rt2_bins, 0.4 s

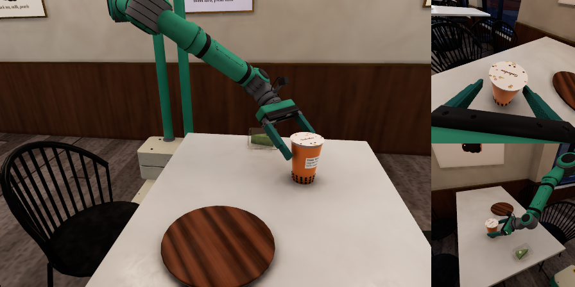R 456 689 843, 59 56 -57, 69 -72 1, 113. Camera 1274 594 1249, -88 -18 -43, -18 98 -3

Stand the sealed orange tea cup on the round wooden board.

0 141 141 111 128 128 128 29
